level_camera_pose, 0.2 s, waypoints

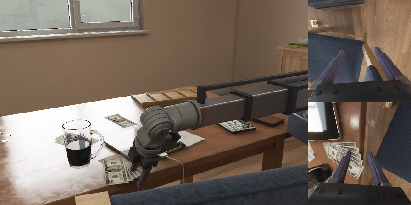R -51 475 813, -23 86 46, 38 51 -77, 44. L 362 508 503, 0 100 0, 50 0 -86, 80. Camera 1233, 0 30 95, 100 1 0
R487619453477586546538551423044 L591627376500600500550500414080

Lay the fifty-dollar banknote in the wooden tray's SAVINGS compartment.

R486618456476584549537555425044
